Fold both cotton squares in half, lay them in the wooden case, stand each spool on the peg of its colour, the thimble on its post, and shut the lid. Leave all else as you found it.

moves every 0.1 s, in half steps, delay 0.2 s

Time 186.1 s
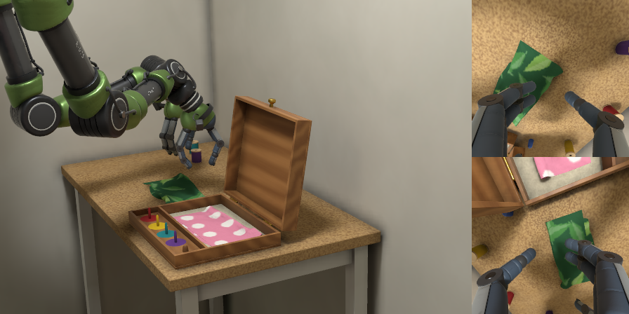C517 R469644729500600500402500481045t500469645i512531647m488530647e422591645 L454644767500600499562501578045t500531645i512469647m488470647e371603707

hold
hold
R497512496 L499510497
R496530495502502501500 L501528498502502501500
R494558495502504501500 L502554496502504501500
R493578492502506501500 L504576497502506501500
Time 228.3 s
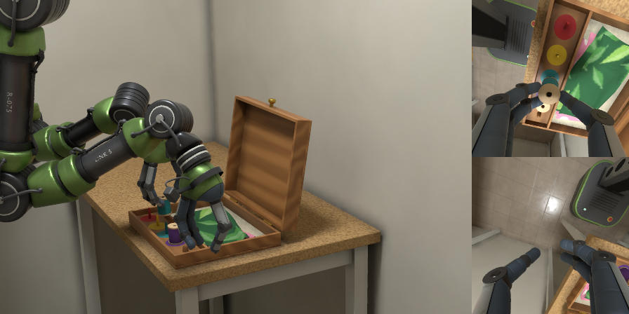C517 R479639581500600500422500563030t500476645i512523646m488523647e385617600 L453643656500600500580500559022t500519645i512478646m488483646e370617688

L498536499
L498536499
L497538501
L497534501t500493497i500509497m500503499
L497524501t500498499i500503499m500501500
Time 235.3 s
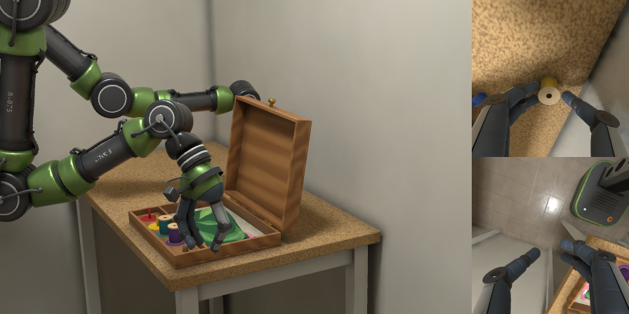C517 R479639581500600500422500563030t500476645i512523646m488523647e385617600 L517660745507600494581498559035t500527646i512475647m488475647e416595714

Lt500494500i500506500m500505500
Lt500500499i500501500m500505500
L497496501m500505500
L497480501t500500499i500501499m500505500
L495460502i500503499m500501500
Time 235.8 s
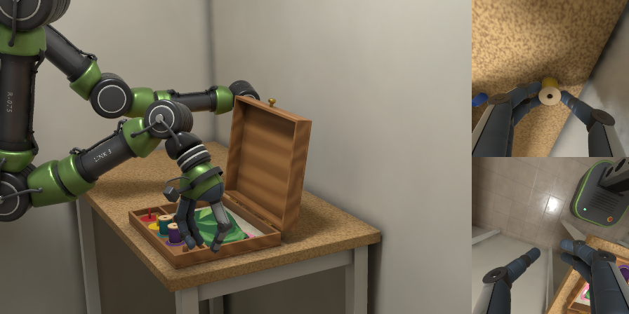C517 R478639581500600500422500563030t500476645i512523646m488523647e385617600 L517660745507600494581498559025t500522646i512478648m488482647e416595714

L481432497t500494499i500506499m500502499
L461418489t500490497i500509497m500505497
L429428472500502500500t500488496i500510497m500508497
L399454456499504502500
L379478443499506502500i500510497
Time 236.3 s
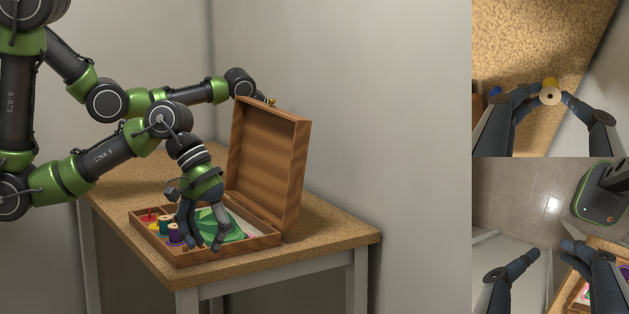C517 R479639581500600500422500563030t500476645i512523646m488523647e385617600 L514649745507600495581497559023t500522645i512479647m488484646e413598714

L370488438499506502500
L368492437499506502500
L368494437
L368496437499504502500
L369496436499506502500
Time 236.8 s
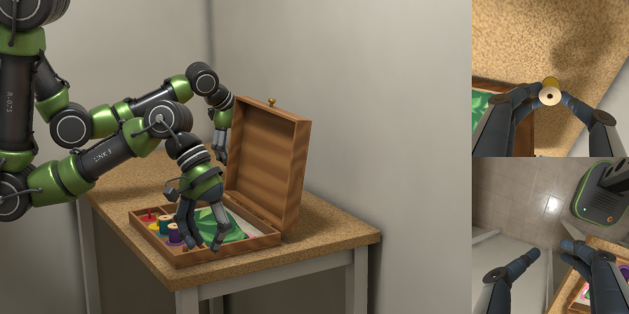C517 R478639581500600500422500563030t500476645i512523646m488523647e385617600 L489645733507600494583498556022t500521645i512479647m488484646e392611706

L368496437501506503500
L368494437501506503500
L370496438
L372496435499506502500
L377496429499506502500
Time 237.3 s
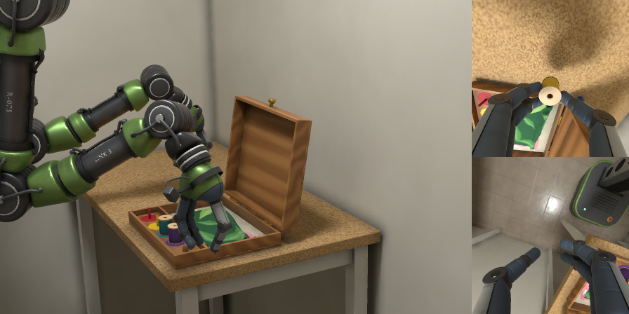C517 R478639581500600500422500563030t500476645i512523646m488523647e385617600 L462643719506600495585498553022t500521645i512479647m488484646e367618699

L386494415499506502500
L411494399499506502500
L440494383499506502500
L480496370499508502500
L513498367
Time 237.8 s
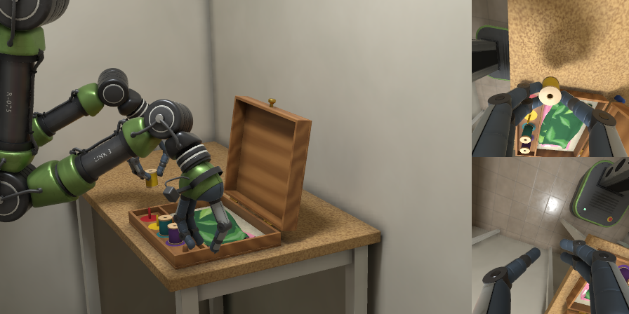C517 R478639581500600500422500563030t500476645i512523646m488523647e385617600 L439642702505600495587498549022t500521645i512479647m488484646e342618697

L539500369499506502500
L550500379
L545498402499504502500
L533498429
L517498459
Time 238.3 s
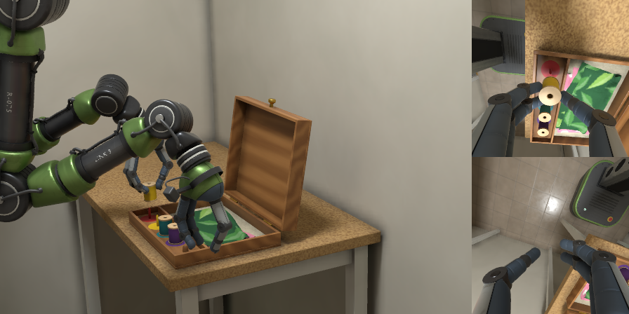C517 R479639581500600500422500563030t500476645i512523646m488523647e385617600 L444642676504600495589499546022t500521645i512479647m488484646e349618700

L508498481498502499500
L501498494
hold
hold
hold
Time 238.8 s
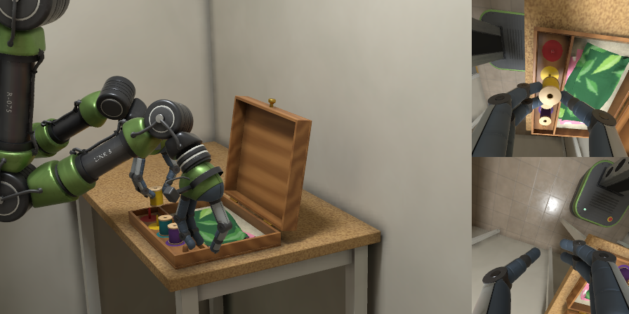C517 R478639581500600500422500563030t500476645i512523646m488523647e385617600 L447642668504600494589499545022t500521645i512479647m488484646e356619697

hold
hold
L498500504
hold
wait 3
L496512498
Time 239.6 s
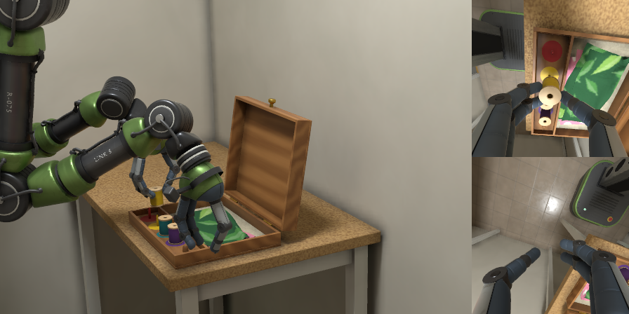C517 R478639581500600500422500563030t500476645i512523646m488523647e385617600 L447642669504600494590499545022t500521645i512479647m488484646e356619697

L496526495
L496534495
L497536496
L497536496
L498538499
L498536499
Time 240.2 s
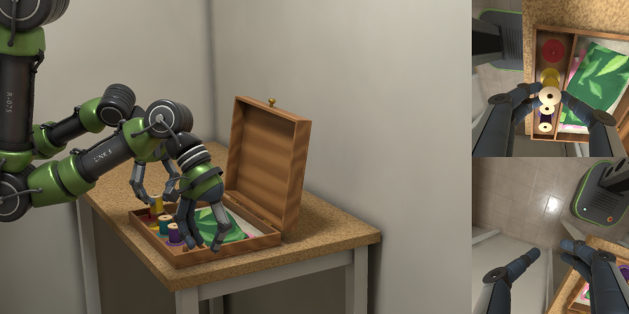C517 R478639581500600500422500563030t500476645i512523646m488523647e385617600 L447647668504600494590499545022t500521645i512479647m488484646e355619698

L497534501t500493498i500508497m500505498
L497524501t500498499i500503499m500502499
Lt500501500i500499500m500499500
Lt500502500i500498500m500498500
Lt500503500i500497500m500496500
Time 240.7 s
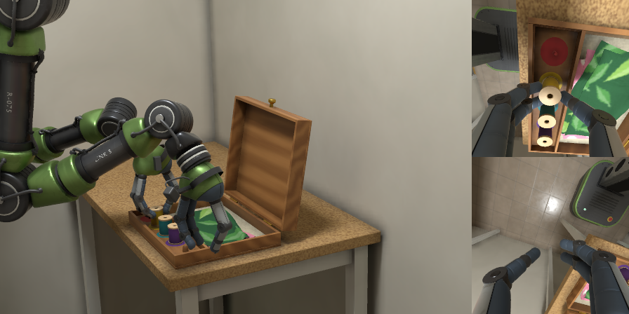C517 R479639581500600500422500563030t500476645i512523646m488523647e385617600 L447655668504600494590499544023t500521645i512479647m488484646e353619699

Lt500504500i500496500m500495500
Lt500505500i500496500m500492500
Lt500502500
Lm500495500
hold
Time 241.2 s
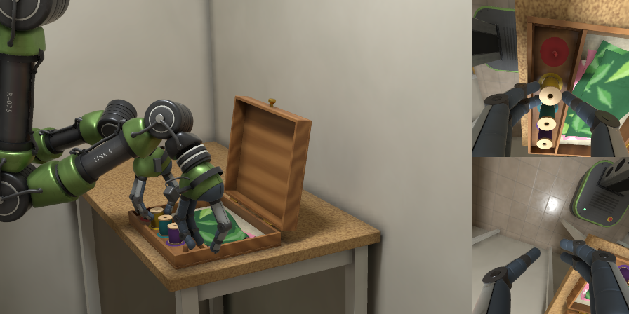C517 R478639581500600500422500563030t500476645i512523646m488523647e385617600 L447655668504600494590499545033t500526645i512475647m488479646e352619699

hold
hold
L498482499
L499464502t500505500i500496499m500495500
L505442516500498500500
L514434537502494501500
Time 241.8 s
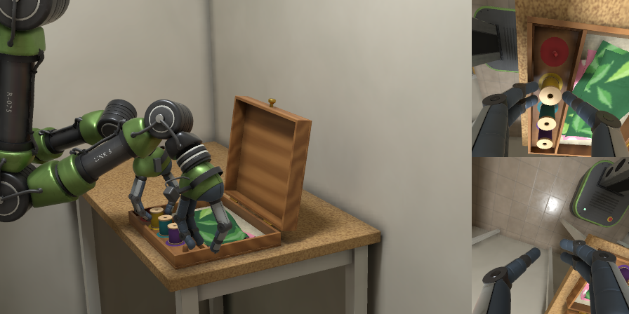C517 R478639581500600500422500563030t500476645i512523646m488523647e385617600 L447655668504600494590499545036t500527645i512473647m488474646e353619699

L529448569502488501500i500498500
L542470597502484501500
L550490616502480501500
L553496623502480501500
L552498624504480502500
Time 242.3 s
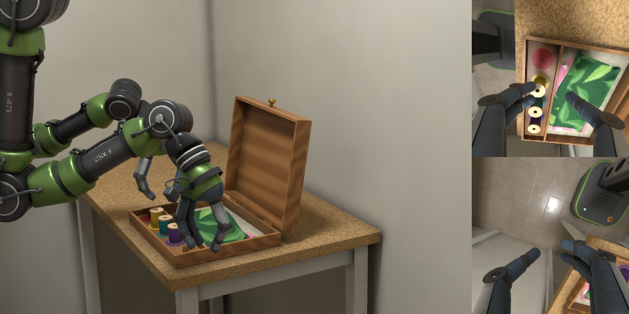C517 R478639581500600500422500563030t500476645i512523646m488523647e385617600 L451644677504600494587499549046t500532645i512470646m488469646e357619697

L552498624504480502500
L552498624504480502500
L552498624502478501500
L552498624503478499500
L553498623503480499500
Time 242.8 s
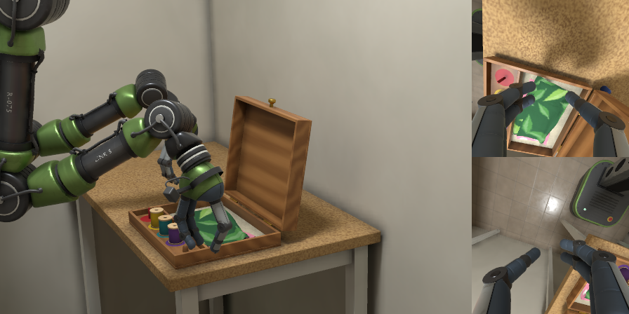C517 R479639581500600500422500563030t500476645i512523646m488523647e385617600 L462644703503600496579500561046t500532645i512469646m488469646e366618697

L553498623504480500500
L553496623504480502500
L552496624504480502500
L552496624502480501500
L552498624502480501500
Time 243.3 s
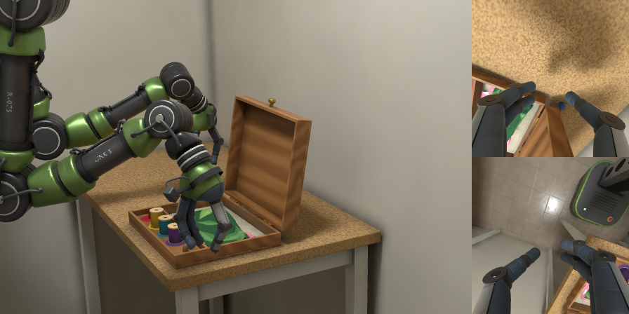C517 R478639581500600500422500563030t500476645i512523646m488523647e385617600 L473644729502600497569500573046t500532645i512469646m488469646e380616702

L553498623503478499500
L553498623503478499500
L553496623504480500500
L552496624504480502500
L551496622502480501500
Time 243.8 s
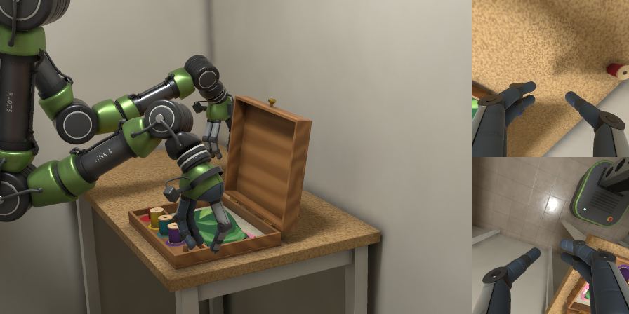C517 R479639581500600500422500563030t500476645i512523646m488523647e385617600 L485644755501600498557501582046t500532645i512469646m488469646e396609712

L549496618502480501500
L546496610503482499500
L537496589503486499500
L527498564503490499500
L514498534
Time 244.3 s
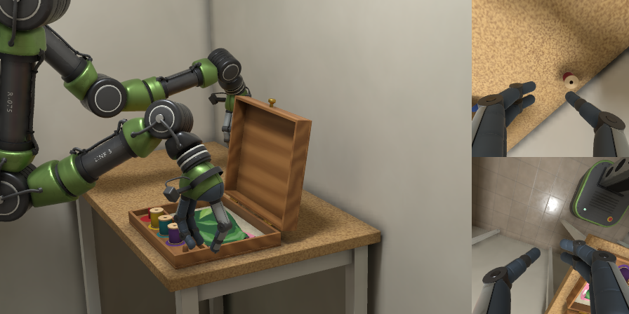C517 R479639581500600500422500563030t500476645i512523646m488523647e385617600 L496644781500600499545501589046t500532645i512469646m488469646e411595726

L506498514
hold
hold
L498498499500498500500
hold
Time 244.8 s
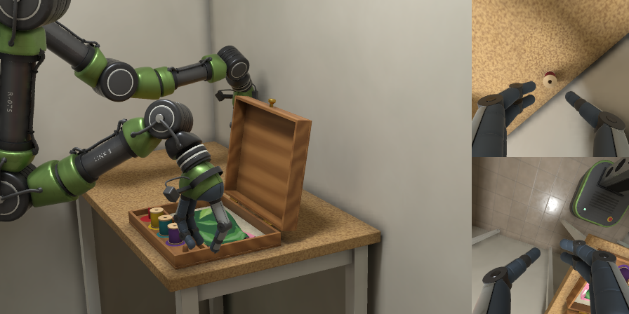C517 R478639581500600500422500563030t500476645i512523646m488523647e385617600 L499643790500600500541500591046t500532645i512469646m488469646e417588731

hold
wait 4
L496498498
hold
hold
hold
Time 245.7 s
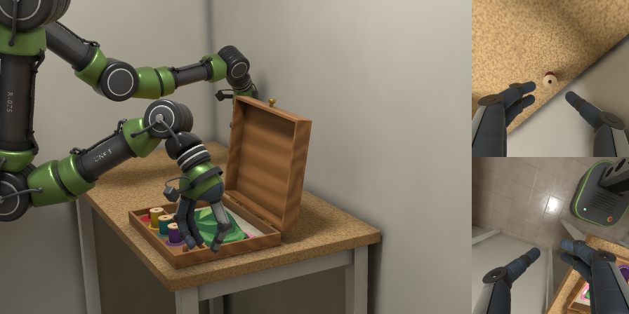C517 R478639581500600500422500563030t500476645i512523646m488523647e385617600 L499643790500600500540500592046t500532645i512469646m488469646e417588731

L499514497
L501532498
L500558500
L502574501t500497500i500504500m500504500
L500574500t500496500i500505500m500505500
L500560500
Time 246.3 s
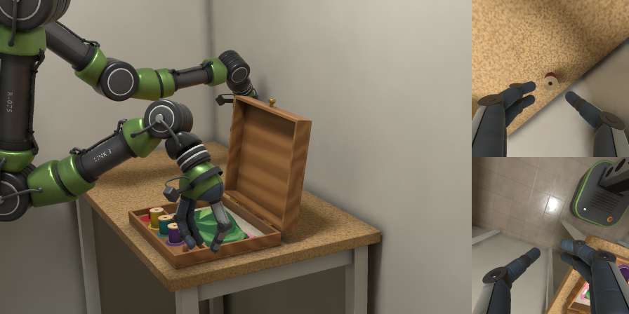C517 R478639581500600500422500563030t500476645i512523646m488523647e385617600 L500648789500600500540500592046t500532645i512469646m488469646e417588731

L498536499t500499500i500501500m500501500
Lt500495499i500503499m500503499
Lt500499500i500501500m500501500
Lt500495499i500504499m500504499
Lt500502501i500499501m500499501
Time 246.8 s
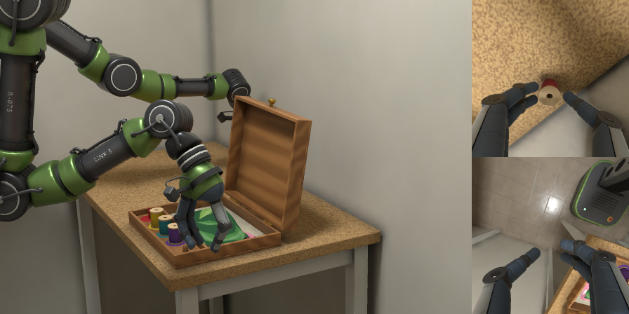C517 R479639581500600500422500563030t500476645i512523646m488523647e385617600 L500660790500600500540500592037t500528645i512474646m488473646e419585732

Lt500498500i500502500m500502500
Lt500497501i500503501m500503501
L498500499i500504500m500504500
Lt500496500i500504500m500504500
Lt500495500i500505500m500505500
Lt500500501i500501500m500505500
Lt500501500m500505500
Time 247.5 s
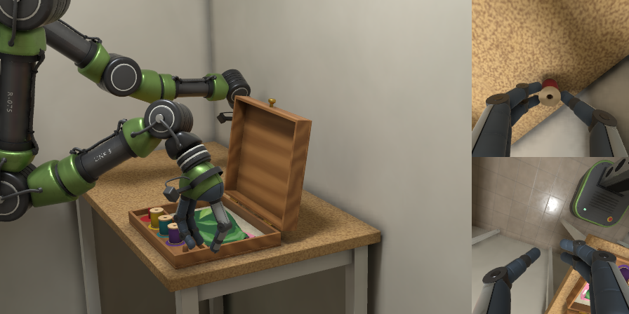C517 R478639581500600500422500563030t500476645i512523646m488523647e385617600 L500660790500600500540500592027t500523645i512478647m488478646e419585732

L496488498t500497499i500503499m500501500
L496472498t500491497i500506499m500503499
L495446493500502500500t500490497i500506498m500503498
L487422482500504500500i500506498m500505498
L475416457500506500500i500507498m500506498
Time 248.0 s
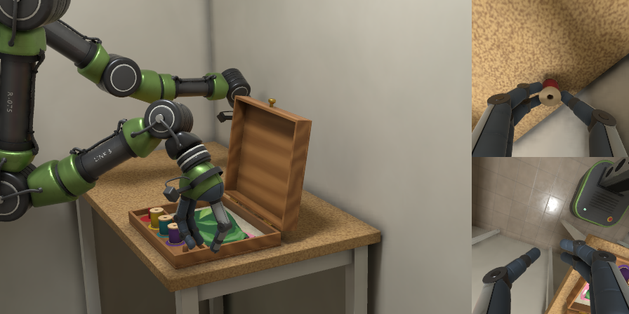C517 R478639581500600500422500563030t500476645i512523646m488523647e385617600 L500659790500600500540500592025t500522646i512480647m488481647e419586732

L457428428498510499500t500492498i500508498
L442452400500514500500t500491497i500509498m500507498
L432472383500516500500t500490496i500510497m500508497
L428484379499518502500t500489496
L427492376499518502500
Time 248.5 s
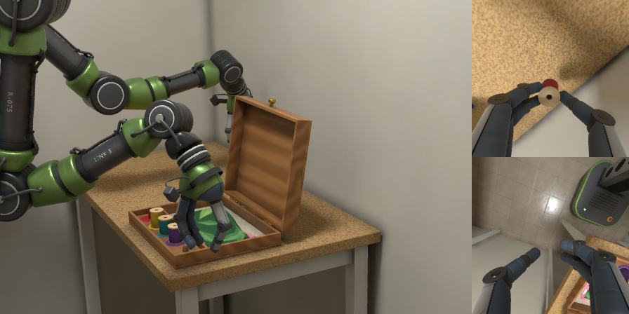C517 R478639581500600500422500563030t500476645i512523646m488523647e385617600 L495644780501600500545499589023t500521645i512480647m488481646e409597724

L429498377497518501500t500490497
L429502377499518502500
L429502377499516502500
L429500377499516502500
L429500377497518501500
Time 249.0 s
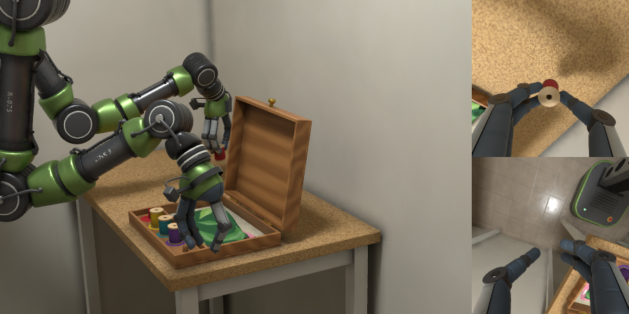C517 R478639581500600500422500563030t500476645i512523646m488523647e385617600 L480642754501600501556499583023t500520645i512480647m488481646e392611710

L429500377497518501500
L429500377497518501500
L429500377500516500500
L428500379500516500500
L428500379500518500500
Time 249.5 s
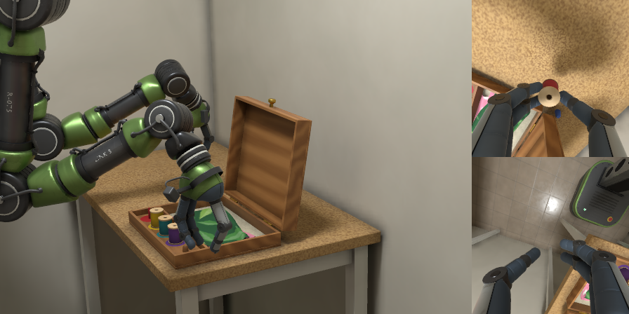C517 R478639581500600500422500563030t500476645i512523646m488523647e385617600 L466642728501600500566499575023t500520645i512480647m488481646e375617700

L428500379497518501500
L430500380497518501500
L432500381497516501500
L433500386499516502500
L442500400499514502500
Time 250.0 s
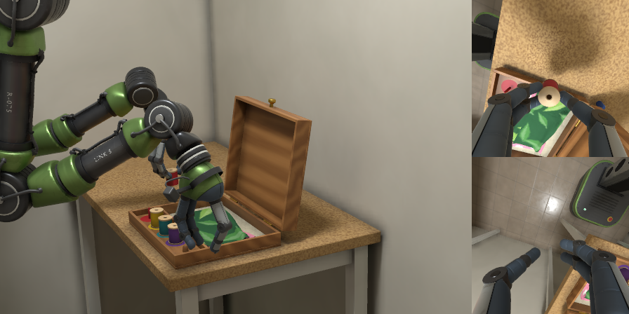C517 R478639581500600500422500563030t500476645i512523646m488523647e385617600 L452642703501600500575499567023t500520645i512480647m488481646e358619697

L453500421499512502500
L471500448
L484500474
L494500490
hold
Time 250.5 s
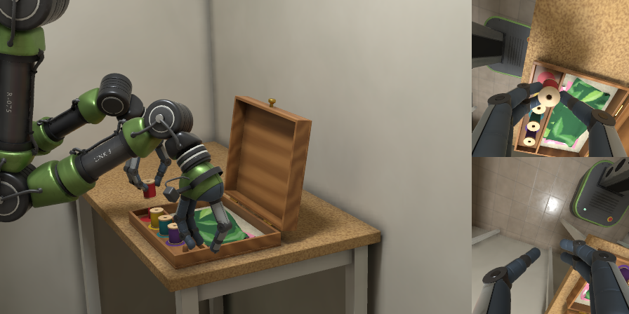C517 R478639581500600500422500563030t500476645i512523646m488523647e385617600 L441642683500600501581499559023t500520645i512480647m488481646e351619699

L498500499
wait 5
L499500502
hold
hold
L498500499
hold
L498502499
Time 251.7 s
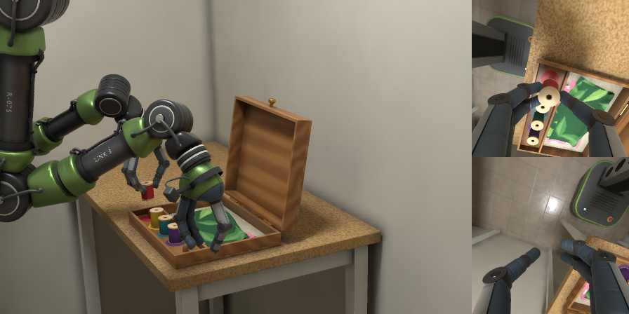C517 R478639581500600500422500563030t500476645i512523646m488523647e385617600 L440643682500600500581500559023t500520645i512480647m488481646e351619699

L498512499
L499524497
L499532497
L499532497
L498534499
L498536499
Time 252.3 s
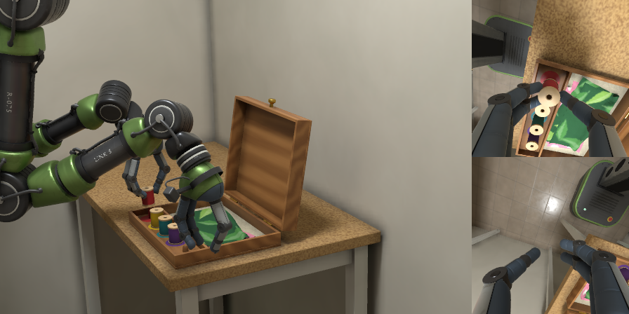C517 R478639581500600500422500563030t500476645i512523646m488523647e385617600 L441647681500600500581500559023t500520645i512480647m488481646e350619699

L498536499i500511496m500508498
L498534499t500493498i500508497m500506498
L498524499t500498499i500503499m500502499
Lt500501500i500499500m500499500
Lt500502500i500497500m500498500
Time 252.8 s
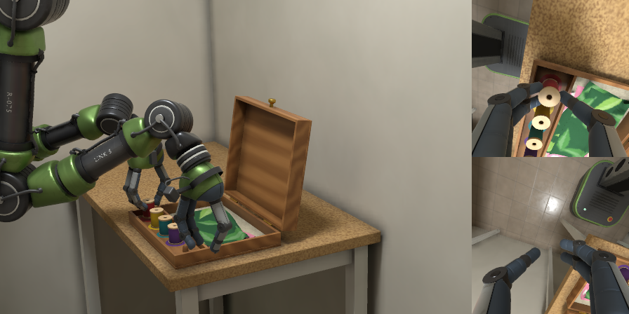C517 R478639581500600500422500563030t500476645i512523646m488523647e385617600 L441654681500600500581500559023t500521645i512480647m488481646e348618700

Lt500503500i500496500m500496500
Lt500504500i500495500m500495500
Lt500504500m500495500
hold
hold
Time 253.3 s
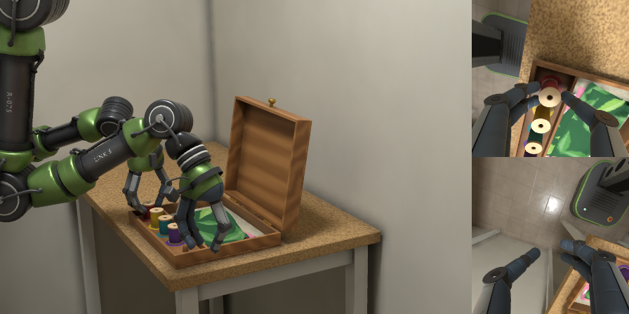C517 R478639581500600500422500563030t500476645i512523646m488523647e385617600 L441655681500600500581500559032t500525645i512475647m488477646e348618700

Lm500499500
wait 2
L499486502
L499472502
L497450501
L497440501498498499500t500497500i500503500m500503500
L501452507492486498500m500502500
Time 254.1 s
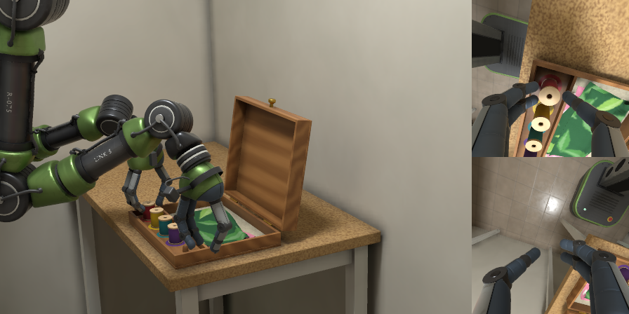C517 R478639581500600500422500563030t500476645i512523646m488523647e385617600 L441654681500600500581500559036t500527645i512474647m488474646e348618700

L508476515484470496500i500503500m500502500
L516494529474448493500t500498500i500503500m500502500
L523502539468432492500t500494498i500505498m500505499
L530502547464422490500t500500501i500501500m500501500
L533502549464418488500i500499500
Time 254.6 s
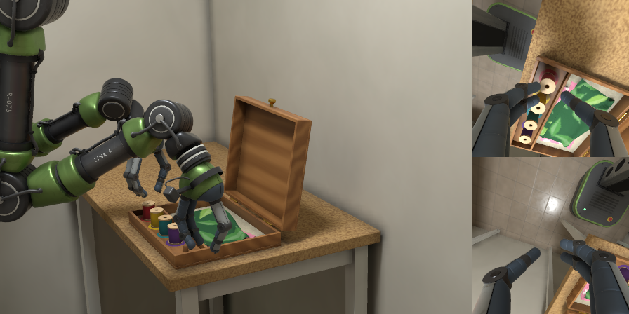C517 R478639581500600500422500563030t500476645i512523646m488523647e385617600 L442646683503600492572503570031t500524645i512477647m488476646e350619699

L536500555464416488500t500503501m500498501
L541500560466416487500
L543498565466414487500
L545496569466414487500
L546496576466414487500
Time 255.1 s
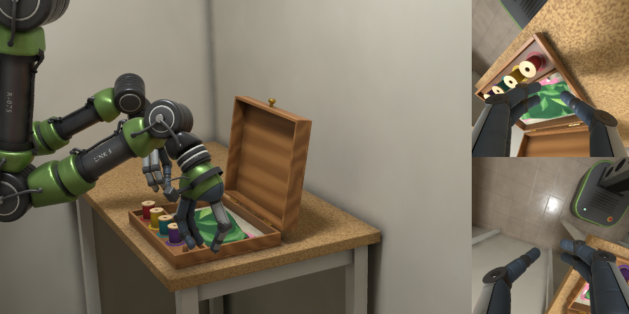C517 R478639581500600500422500563030t500476645i512523646m488523647e385617600 L449646693521594473523522595030t500524646i512478646m488477647e352619697

L546496581469414486500
L545496587471412487500
L546496589471412487500
L544496593470412489500
L543496595470412489500
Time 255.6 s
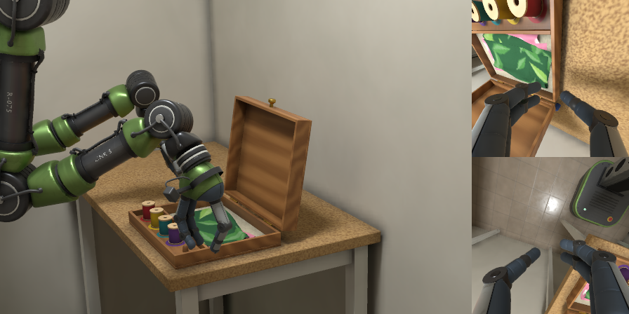C517 R479639581500600500422500563030t500476645i512523646m488523647e385617600 L460645709548584473468545583030t500524645i512477646m488477647e358619697

L539498597470412489500
L539498597470412489500
L539498593472412490500
L542498588471412491500
L543500577468412492500
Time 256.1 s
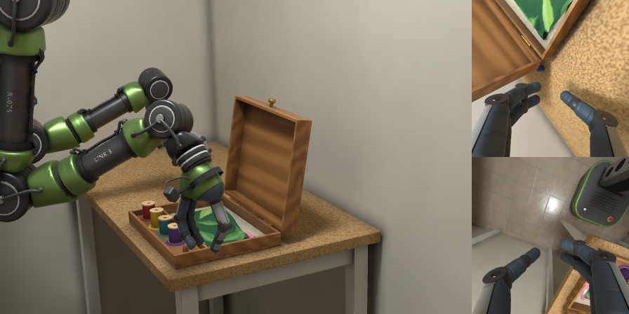C517 R479639581500600500422500563030t500476645i512523646m488523647e385617600 L470645730566575493432563538030t500524645i512477646m488477647e367618701

L550502569465414493500
L557508559463414497500
L565512552461416502500
L569516545457418509500
L570518539456420515500
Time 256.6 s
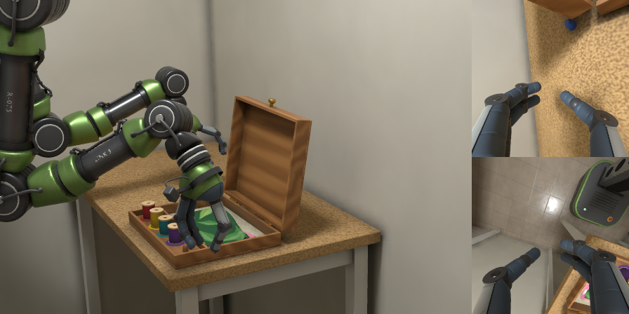C517 R478639581500600500422500563030t500476645i512523646m488523647e385617600 L480646747566572519431569477030t500524645i512477646m488477647e379616707

L563516526455422521500
L551514515455424526500
L533510502455424530500
L517510489455426535500
L503506477456428540500
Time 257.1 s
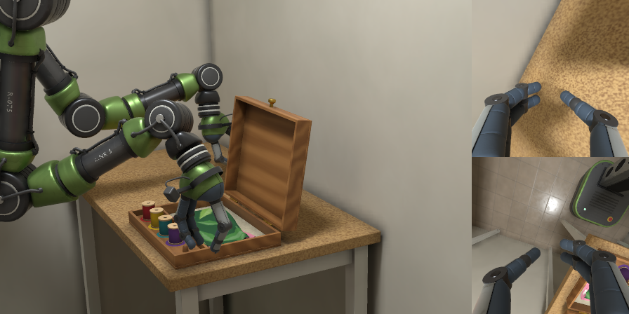C517 R479639581500600500422500563030t500476645i512523646m488523647e385617600 L493650755543586526455546423030t500524645i512477646m488477647e399606717

L493504467456430545500
L485498456457432547500
L480494449458432550500
L479486441460434551500
L482480439462432550500
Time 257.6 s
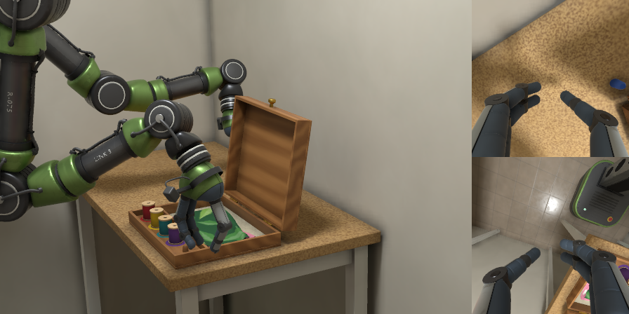C517 R478639581500600500422500563030t500476645i512523646m488523647e385617600 L494652749506599509495510401030t500524645i512477646m488477647e414594725

L498484431471432543500
L517494425479434532500
L532508426489444517500
L538514436495458506500
L527514458498474499500
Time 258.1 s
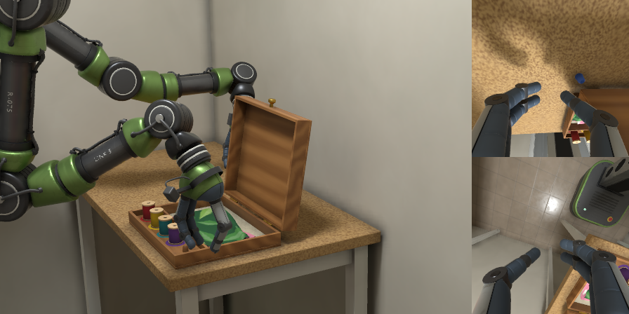C517 R478639581500600500422500563030t500476645i512523646m488523647e385617600 L492650736476595479543491410030t500524645i512477646m488477647e420587727

L514506478
hold
hold
hold
hold
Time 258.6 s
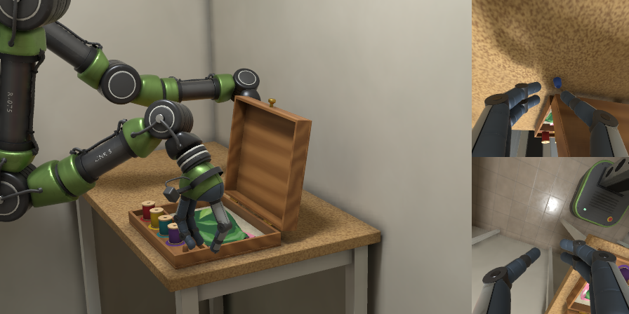C517 R479639581500600500422500563030t500476645i512523646m488523647e385617600 L498652727478594473560491420030t500524645i512477646m488477647e420589723

hold
L500506491500504500500
L501516480498506499500
L502528467496510498500
L500536462497512496500
L496540464497510496500
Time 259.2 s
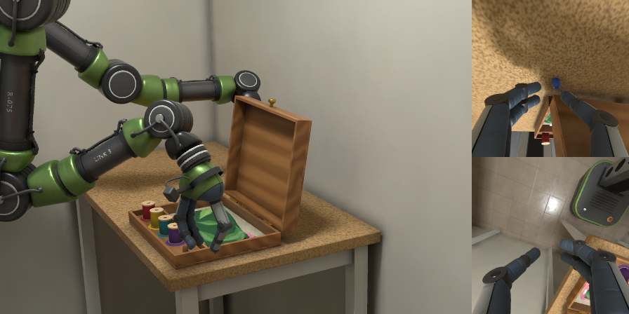C517 R478639581500600500422500563030t500476645i512523646m488523647e385617600 L498653725478594472558490419030t500524645i512477646m488477647e421588723

L493540471t500496500i500504500m500505500
L490538481t500495500
L490532488500502500500t500499500i500501500m500501500
L492520494t500496499i500503500m500504499
Lt500498500i500502500m500501500
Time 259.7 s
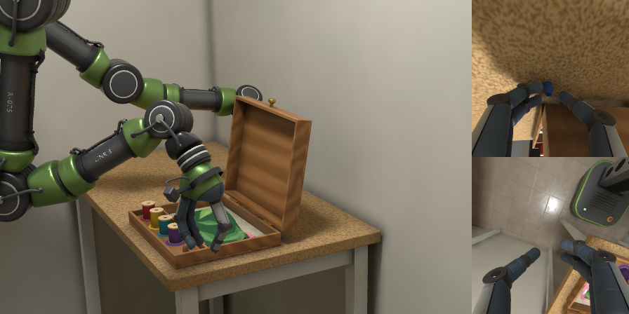C517 R479639581500600500422500563030t500476645i512523646m488523647e385617600 L497662719478593472554488417023t500521645i512480646m488481647e422588721

L496502498t500496499m500503499
Lt500494498i500504499m500505499
Lt500501500i500500501m500500501
Lt500502501m500499500
Lm500498501
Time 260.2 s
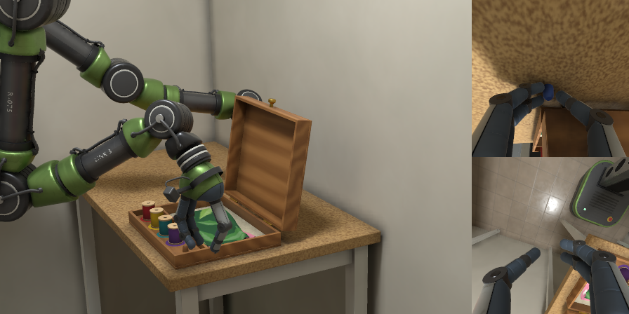C517 R478639581500600500422500563030t500476645i512523646m488523647e385617600 L497664718477593472553488416015t500516644i512483646m488484646e423587721

Lt500498501i500503500m500504500
Lt500496500i500505500
Lt500495500m500505500
L498500499t500495500i500505500m500505500
Lt500501500i500503500m500501500
Lt500497499i500503499m500503499
